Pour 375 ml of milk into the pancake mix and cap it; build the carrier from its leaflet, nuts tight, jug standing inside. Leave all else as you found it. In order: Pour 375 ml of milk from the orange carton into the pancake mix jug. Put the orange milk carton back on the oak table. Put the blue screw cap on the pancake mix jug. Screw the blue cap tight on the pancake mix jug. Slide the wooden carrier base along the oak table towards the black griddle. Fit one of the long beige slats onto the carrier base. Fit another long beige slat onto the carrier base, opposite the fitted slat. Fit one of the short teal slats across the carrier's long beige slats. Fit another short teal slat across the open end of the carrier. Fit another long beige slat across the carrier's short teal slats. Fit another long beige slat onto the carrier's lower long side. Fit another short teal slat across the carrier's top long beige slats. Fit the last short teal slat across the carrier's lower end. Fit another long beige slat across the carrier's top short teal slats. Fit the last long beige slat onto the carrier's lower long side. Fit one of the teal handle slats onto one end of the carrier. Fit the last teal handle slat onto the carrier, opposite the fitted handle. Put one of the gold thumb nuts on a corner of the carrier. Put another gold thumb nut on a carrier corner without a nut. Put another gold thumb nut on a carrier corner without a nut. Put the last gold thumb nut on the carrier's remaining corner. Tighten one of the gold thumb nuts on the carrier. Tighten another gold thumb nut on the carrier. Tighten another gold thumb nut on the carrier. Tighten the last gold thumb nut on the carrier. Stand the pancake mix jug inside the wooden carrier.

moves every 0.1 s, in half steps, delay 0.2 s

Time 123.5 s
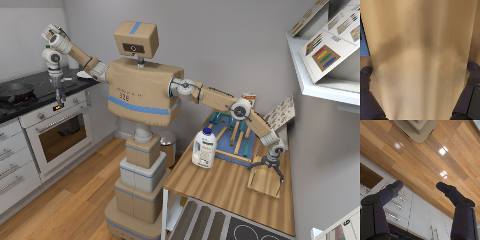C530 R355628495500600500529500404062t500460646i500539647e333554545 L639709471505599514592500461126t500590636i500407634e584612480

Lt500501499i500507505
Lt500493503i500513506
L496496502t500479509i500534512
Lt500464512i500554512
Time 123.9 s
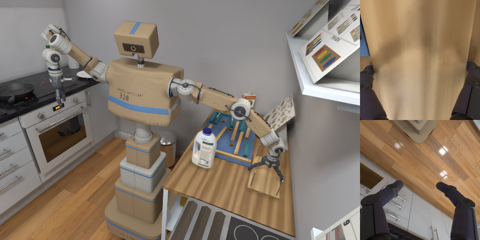C530 R355628495500600500529500404062t500460646i500539647e333554545 L639709471505599514592500461126t500589637i500411638e584612480

L497494500t500461512i500558510
L497492497
L494490495
L494488492
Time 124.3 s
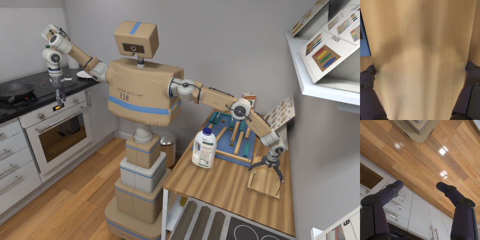C530 R355628495500600500529500404062t500460646i500539647e333554545 L639709471505599514592500461126t500586639i500414639e584611480

hold
hold
hold
L488490477
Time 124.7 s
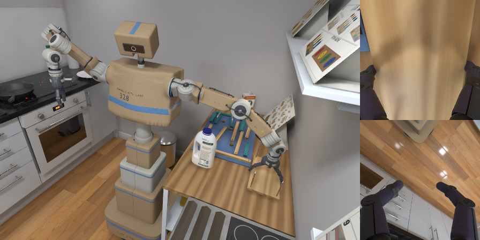C530 R355628495500600500529500404062t500460646i500539647e333554545 L638708469506599514592500461126t500586639i500414639e584611480

L477488450
L467492436
L469490440e472530456
L471490442e468534455
